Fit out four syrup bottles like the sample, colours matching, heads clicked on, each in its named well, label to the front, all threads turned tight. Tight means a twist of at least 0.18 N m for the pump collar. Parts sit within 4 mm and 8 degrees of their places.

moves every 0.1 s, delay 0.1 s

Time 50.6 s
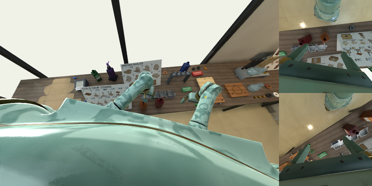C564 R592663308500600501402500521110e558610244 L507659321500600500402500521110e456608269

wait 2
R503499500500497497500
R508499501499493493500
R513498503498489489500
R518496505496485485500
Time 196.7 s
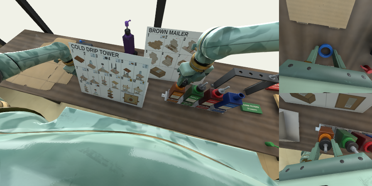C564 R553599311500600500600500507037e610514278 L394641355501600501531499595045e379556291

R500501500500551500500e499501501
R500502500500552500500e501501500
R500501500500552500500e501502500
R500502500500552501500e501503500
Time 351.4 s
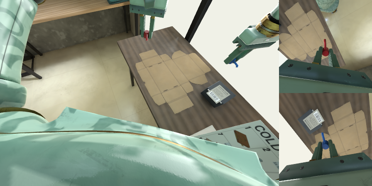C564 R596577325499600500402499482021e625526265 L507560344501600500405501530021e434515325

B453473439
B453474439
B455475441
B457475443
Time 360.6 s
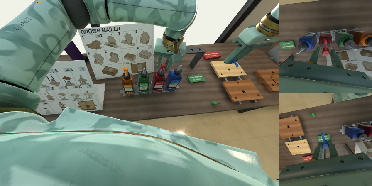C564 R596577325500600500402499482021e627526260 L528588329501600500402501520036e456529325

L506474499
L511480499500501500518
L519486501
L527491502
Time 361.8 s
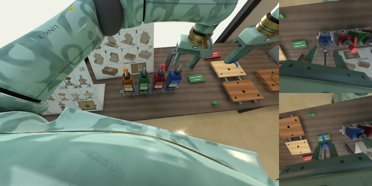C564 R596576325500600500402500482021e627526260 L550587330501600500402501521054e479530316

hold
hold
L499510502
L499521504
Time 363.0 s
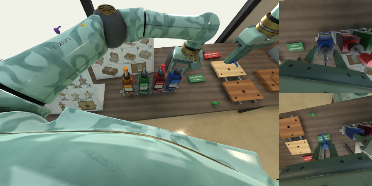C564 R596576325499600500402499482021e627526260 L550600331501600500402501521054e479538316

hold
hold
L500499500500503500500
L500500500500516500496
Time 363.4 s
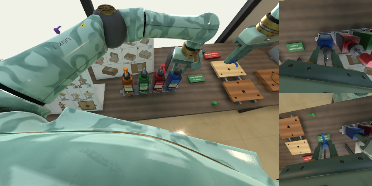C564 R596577325499600500402499482021e627526260 L550600331501600500402501520037e479538316

L500500500500530500500
L500499499500536500504
L500499499500535500500
L499500499500528500500
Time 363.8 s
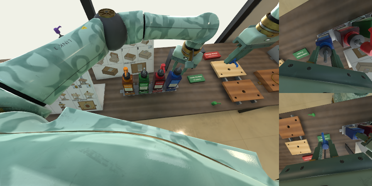C564 R596577325499600500402499482021e627526260 L550600331501600500416501554038e479540316

L500500499500520500500
L500500499500514500500
L500500499500509500500
L500500499500505500500
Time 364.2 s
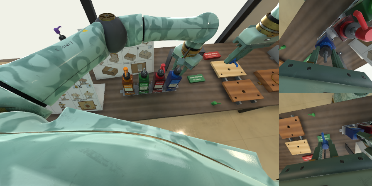C564 R596576325500600500402500482021e627526260 L550600331501600500437501577038e479542316

hold
hold
L500500499500501500511
hold
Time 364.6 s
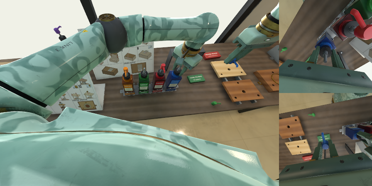C564 R596576325500600500402500482021e627526260 L550600331501600500439501579038e479542316

hold
hold
hold
hold
L499489499
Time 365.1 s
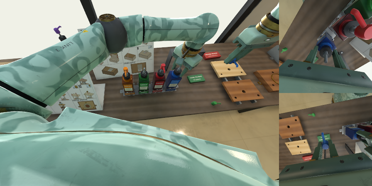C564 R596576325500600500402500482021e627526260 L550600331501600500440501580048e479542316

L497472499
L490461498
L480457495
R490499501 L468461494
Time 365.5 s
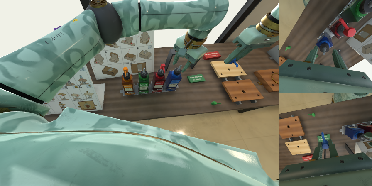C564 R596577325499600500402499482021e627526260 L546585330501600500440501580048e473533319

R473499503500502500500 L458470495
R459499505500503500500 L451481496500494501500
R451500506500503500500 L447490498499485501500
R449500506500503500500 L446495500499480500540e448491507
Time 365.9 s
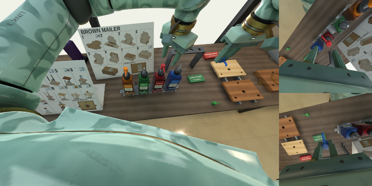C564 R583576327500600500401500485021e624525265 L529576328501600501435500576048e459526324

R449501506500503500500 L447498502499479500540e448493503
R450503506500503500500 L446500506499479501530e448493499
R451505506500502501500 L447501509499478501500e451496496
R461507505500502501500 L448500512499478501500
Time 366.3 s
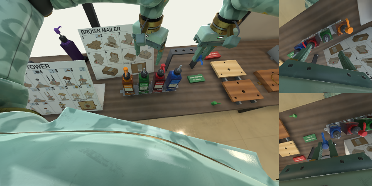C564 R559578330500600499401500490021e610522280 L503575331502600501412501548090e430522325

R476508503 L448500515500479501500
R489506501 L449500518500479500500
R496503499 L451500521499480500500
R499501499501500500500 L453499524499484501500
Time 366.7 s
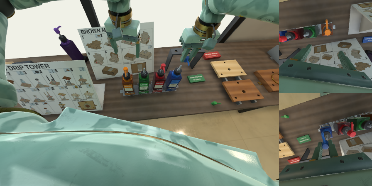C564 R552581331500600499400500491021e606523283 L483575337502600501402502522090e414521320

L454500526500491501500
R501499500 L456500528501496501500
L458500531
L463499530500500500500
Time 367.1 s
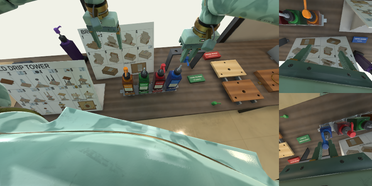C564 R552581331500600500400500491021e606523283 L463575349501600501400501509090e400522314

L470499525
L480500517
L492500507
hold
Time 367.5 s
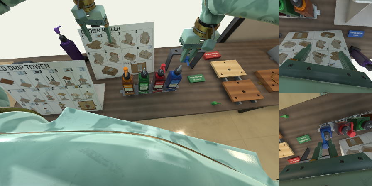C564 R552581331500600500400500491021e606523283 L451575359502600501400502509090e396525311

hold
hold
hold
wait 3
R498506498
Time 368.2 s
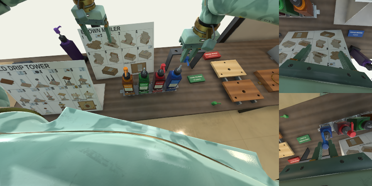C564 R552581331500600500400500491021e606523283 L451575359501600501400501509090e396525311

R495511497
R496512498
R499510499
R500508499
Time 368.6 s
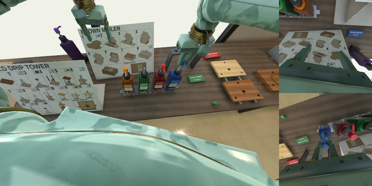C564 R550585330500600500400500491021e606525284 L451575359501600501400501509090e396525311

R500506499
R500505499
R500505499
R500504499
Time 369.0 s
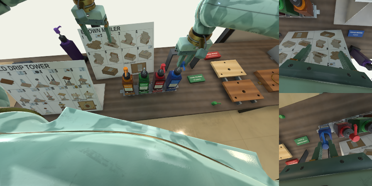C564 R550588330500600500400500491021e606527284 L451575359501600501400501509090e396525311

hold
hold
R500503499
R500506499
R500507499
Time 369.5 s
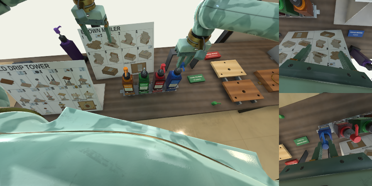C564 R550589330500600500400500491021e606528284 L451575359501600501400501509090e396525311

R501510499
R501512499
R501513499
hold
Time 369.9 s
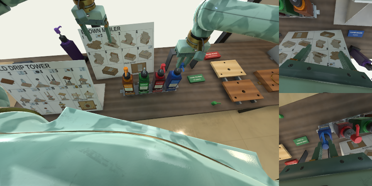C564 R551590331500600501400500491021e606529285 L451575359501600501400501509090e396525312

hold
R501508498
R501502498
R501498498
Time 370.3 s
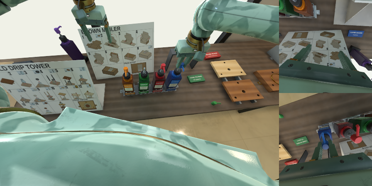C564 R551590331500600501400500491021e606529285 L451575359501600501400501509090e396525312

R500494498
R500493499499500500500
hold
hold
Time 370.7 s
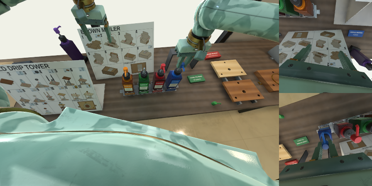C564 R550589330500600500400500491021e606528284 L451575359501600501400501510090e396525311

hold
R500500499
R500502499
R500501499
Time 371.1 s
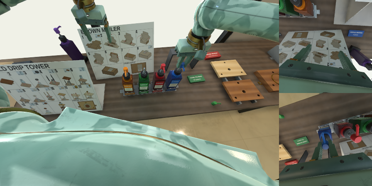C564 R551590330500600500400500491021e606528284 L451575359501600501400501509090e396525311

R500499499500500500515
hold
hold
hold
R500498499
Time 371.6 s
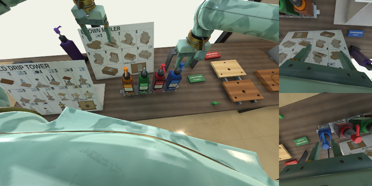C564 R551590330500600500400500491036e606528284 L451575359501600501400501509090e396525311

R501485498500498500500
R503472498500495500500
R507473496500493500500
R513481493500491500500
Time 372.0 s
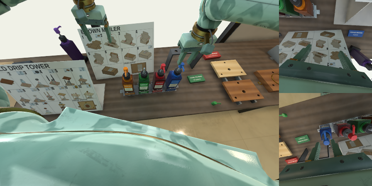C564 R552582330500600500401500486036e607525283 L451575359501600501400501509090e396525311

R526487487500487500500
R538491482499482500500
R545496479499480500500
R547502477500479500504
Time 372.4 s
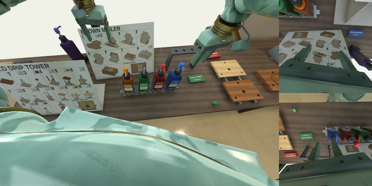C564 R565577324499600500407499464036e615523275 L451575359501600501400501509090e396525311

R548506477500479499500
R548510477499479499500
R547514478499478500500
R545519479500479500500
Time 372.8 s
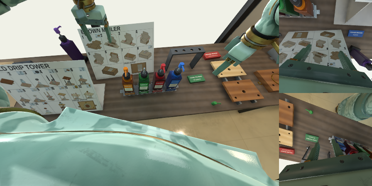C564 R586580314499600500423499436040e628529258 L451575359501600501400501509090e396525311

R542524479500479499500
R539528481500479499500
R535535483500479499500
R531541485500478499500
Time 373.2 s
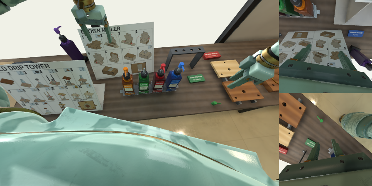C564 R604592305499600500448499415040e635536242 L451575359501600501400501509090e396525311

R526544488500478500500
R520546491500479500500
R514549493501480499500
R509549495501481499500
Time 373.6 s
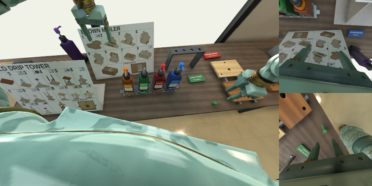C564 R614612301499600499478499402040e636542234 L451575359501600501400501509090e396525311

R505546497500487500500
R502539498500493500500
R500523499501497500500
hold
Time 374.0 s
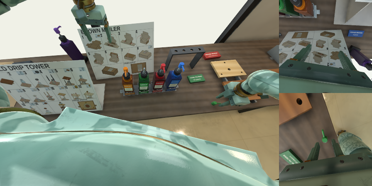C564 R617631299499600499495499400040e635549235 L451575359501600501400501509090e396525311

hold
hold
hold
hold
R500506501
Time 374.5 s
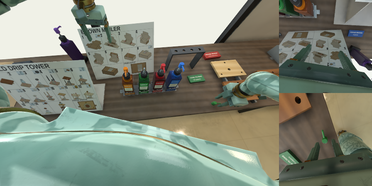C564 R617632299499600500495500400040e635550234 L451575359501600501400501509090e396525311

R499514503
R499519502
R500520500
R500515499
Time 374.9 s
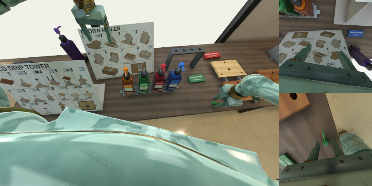C564 R617638300499600500495500400040e634552236 L451575359501600501400501509090e396525311

R500509498
hold
R500501500
R500501500500500500474
hold
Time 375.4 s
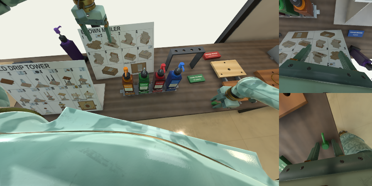C564 R617641300500600500495500400040e633554237 L451575359501600501400501509090e396525312

hold
hold
hold
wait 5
R499481501500500500490
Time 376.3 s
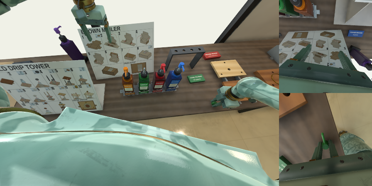C564 R617641300500600500495500400021e633554237 L451575359501600501400501509090e396525312

R497461501
R494451500
R490449501
R486450503
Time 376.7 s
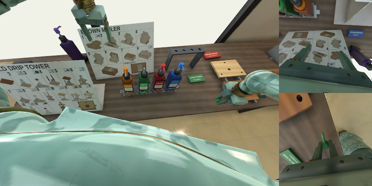C564 R615628300500600500495500400021e635549235 L451575359501600501400501509090e396525311

R482451504499501500500
R476453506500507500500e500485510
R471456507500514500500
R466460507499521501500
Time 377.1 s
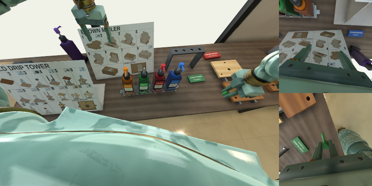C564 R607607302500600500491500400021e635543236 L451575359501600501400501509090e396525311

R462464508499526501500
R459469510500528500500
R457473510500528500500
R454477510500529501500
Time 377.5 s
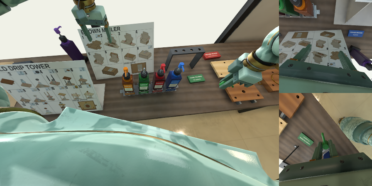C564 R589589306500600500450500413021e632535251 L451575359501600501400501509090e396525311

R452481511500530501500
R452484511500529500500
R451486512500529500500
R450489512500529501500
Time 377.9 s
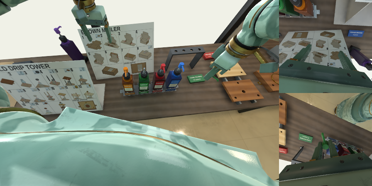C564 R570582311501600500421500439021e625529264 L451575359501600501400501509090e396525311

R450492511500529501500
R450493511501526501500
R450494512501520501500
R449496512500514501500
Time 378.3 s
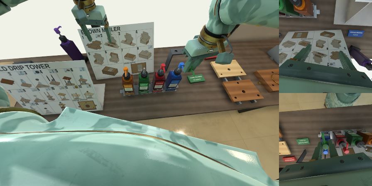C564 R548578316501600499403501477021e610520280 L451575359501600501400501509090e396525311

R449498512500509501500
R449499512501504501500
R450501512
R453504511
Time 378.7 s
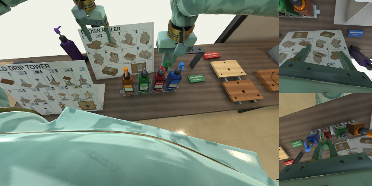C564 R526577321501600499400501492021e591516291 L451575359501600501400501509090e396525311

R458506510
R472507507
R486507503
R496505501
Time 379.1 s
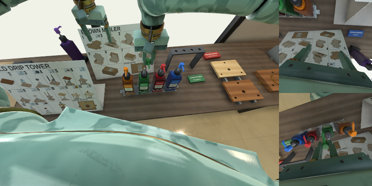C564 R509580325501600500400501492021e574517297 L451575359501600501400501509090e396525311

R499502500
hold
hold
hold
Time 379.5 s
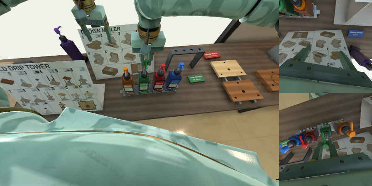C564 R507581326500600500400500492021e573518297 L451575359501600501400501509090e396525311

hold
R498506499
R496512499
R497512499e499511502
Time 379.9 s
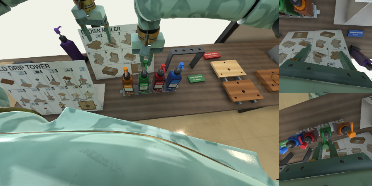C564 R506583326500600500400500492021e573519298 L451575359501600501400501509090e396525311

R500510499e500511502
R501508499
R500505500
R500505500
